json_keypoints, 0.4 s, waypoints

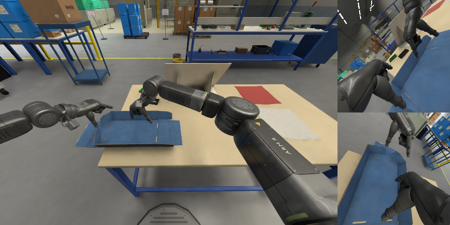R 524 149 94, -8 -7 -99, 34 94 -9, 71, tips 15 -12 123, 15 104 124, 6 44 74, -10 40 66, -21 39 59. L 522 333 123, 32 -11 -94, -82 47 -33, 71, tips 15 12 123, 15 -104 124, 6 -44 74, -10 -40 67, -21 -39 60. Base. Head 0 39. Camera 121 3 534, 72 0 -70, 0 -100 0
{"right": {"points": [533.8, 157.4, 213.3, 508.9, 106.1, 98.3, 540.0, 191.5, 89.6], "thumb": [15.1, -12.4, 122.9], "index": [15.3, 104.2, 124.2], "middle": [5.9, 43.6, 74.2], "ring": [-9.9, 40.1, 66.4], "little": [-21.4, 39.5, 59.2]}, "left": {"points": [483.5, 345.6, 235.5, 484.8, 354.2, 107.5, 559.0, 311.4, 137.6], "thumb": [14.9, 12.1, 123.0], "index": [15.1, -103.8, 124.3], "middle": [6.2, -43.6, 74.1], "ring": [-10.1, -39.8, 66.5], "little": [-21.3, -39.0, 59.6]}, "base": [0.0, 0.0, 0.000], "head": [0.000, 0.682]}

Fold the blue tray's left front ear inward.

{"right": {"points": [576.3, 99.9, 227.1, 520.4, 54.6, 120.8, 583.1, 117.1, 100.1], "thumb": [15.3, -11.5, 123.3], "index": [15.2, 105.1, 124.0], "middle": [5.8, 43.7, 74.2], "ring": [-9.9, 40.1, 66.6], "little": [-21.2, 39.5, 59.1]}, "left": {"points": [495.1, 296.0, 232.5, 490.4, 319.6, 106.5, 540.9, 246.6, 123.4], "thumb": [15.1, 11.7, 123.1], "index": [15.1, -105.8, 123.4], "middle": [6.1, -43.6, 74.0], "ring": [-10.3, -40.0, 65.8], "little": [-21.1, -39.1, 59.0]}, "base": [-0.1, 0.1, 0.000]}
